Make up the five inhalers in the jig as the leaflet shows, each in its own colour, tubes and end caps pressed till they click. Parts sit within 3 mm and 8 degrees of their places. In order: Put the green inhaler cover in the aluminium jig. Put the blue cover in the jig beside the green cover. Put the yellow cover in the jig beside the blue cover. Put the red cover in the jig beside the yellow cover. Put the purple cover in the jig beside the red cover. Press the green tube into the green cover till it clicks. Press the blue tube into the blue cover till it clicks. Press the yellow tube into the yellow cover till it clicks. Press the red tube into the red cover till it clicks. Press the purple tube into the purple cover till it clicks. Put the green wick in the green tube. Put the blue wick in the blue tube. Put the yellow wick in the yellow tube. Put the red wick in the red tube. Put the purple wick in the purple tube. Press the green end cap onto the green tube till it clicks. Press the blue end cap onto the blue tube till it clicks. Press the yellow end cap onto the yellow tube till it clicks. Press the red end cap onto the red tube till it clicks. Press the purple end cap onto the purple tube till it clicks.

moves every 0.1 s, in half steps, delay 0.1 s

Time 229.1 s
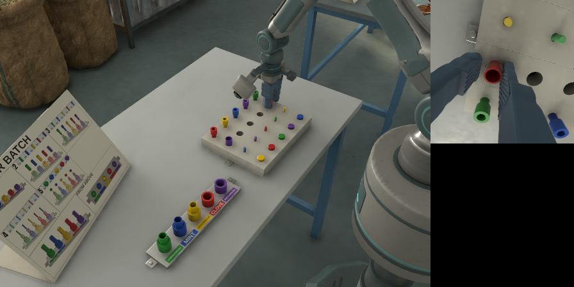C543 R537722530500600500440500420026e576581487

hold
hold
R500498497500500500493
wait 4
R501484499
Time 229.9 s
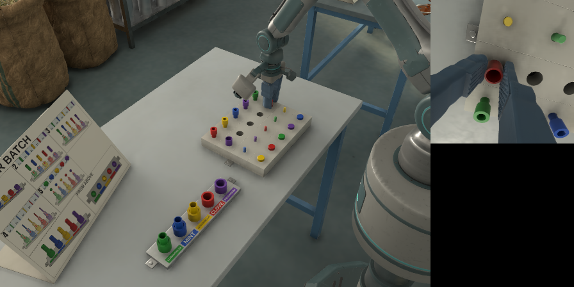C543 R537722530500600500440500420021e576581487

R503466497
R501440496
R495424487
R482430458
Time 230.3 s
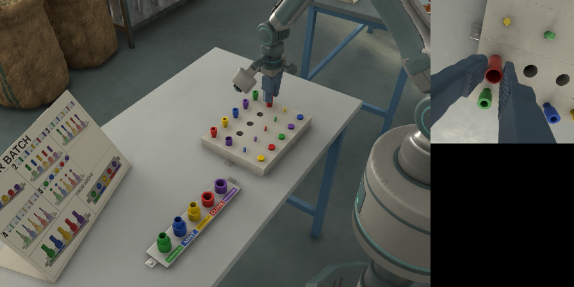C543 R537711529500600500440500420021e579575482

R467448427
R455470408
R450486401
R452496400
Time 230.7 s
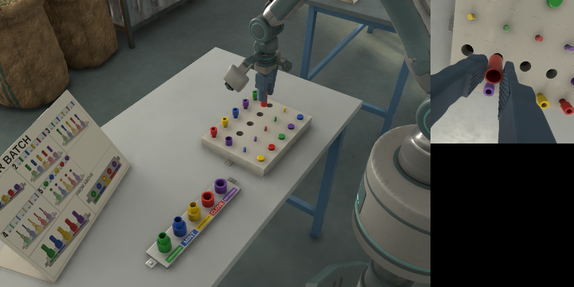C543 R528704512501600500440501420021e577569471

R452496400
R452498400
R452498400
R452498400
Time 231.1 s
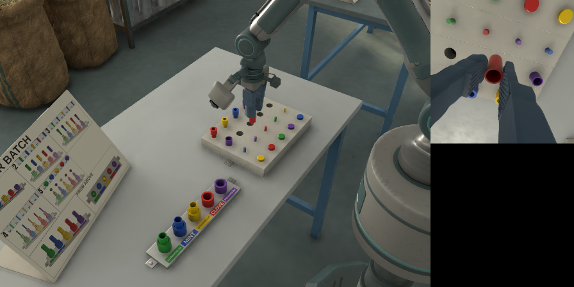C543 R519704494501600500440501420021e573567463

R452498400
R452498400497500503500
R452498402
R452496402
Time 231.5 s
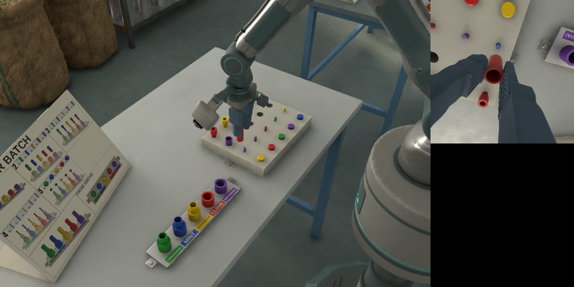C543 R508704470500600500440500420021e566567449

R452498400
R452498400497500500500
R452498402
R452498402
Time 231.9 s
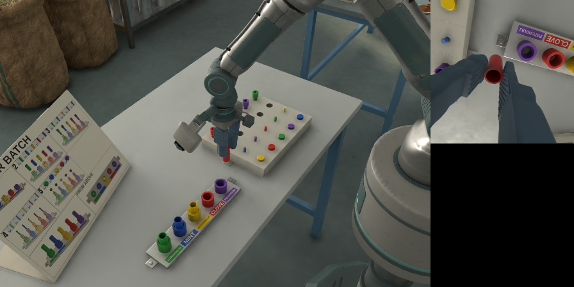C543 R497704449500600500440500420021e561569439

R453502404
R459512415
R465520429
R479526455
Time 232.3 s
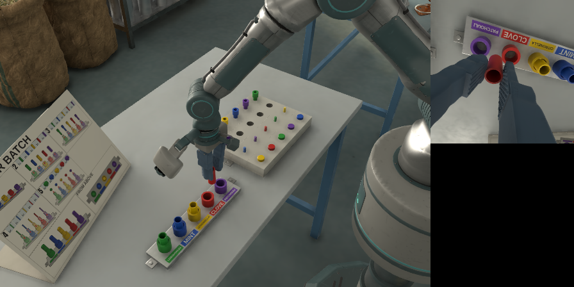C543 R488707431501600500440500420021e555574429

R491526478
R500516494
R503504500
hold
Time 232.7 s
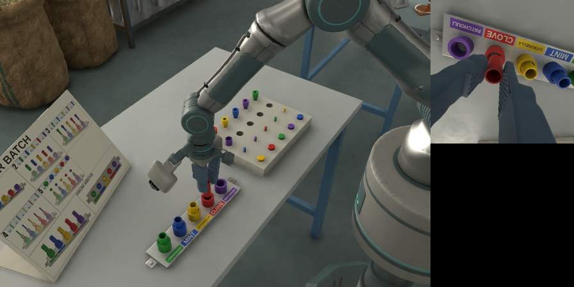C543 R486711428500600499440499420021e552577428

hold
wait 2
R504498504
hold
hold
